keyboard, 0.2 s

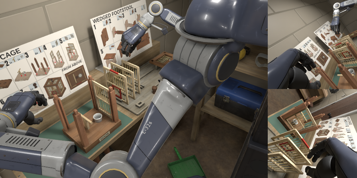R -53 499 953, -34 90 25, -67 -4 -74, 18, tips 15 31 125, 24 64 126, 6 63 125, -10 40 66, -21 39 59. L -314 443 483, 5 82 57, -7 57 -82, 34, tips 15 -22 124, 21 -71 126, 4 -71 126, -13 -72 122, -28 -74 109. Base. Camera 751, -3 61 79, 100 5 0

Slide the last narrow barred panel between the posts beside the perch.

R> d1 f16 w2
